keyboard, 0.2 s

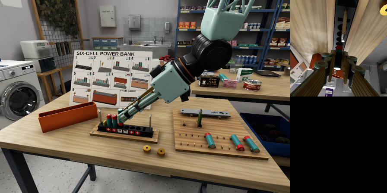R -68 276 477, -73 67 14, -19 -1 -98, 16. Base. Camera 363, 0 40 92, 100 -1 0

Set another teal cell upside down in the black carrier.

> x16
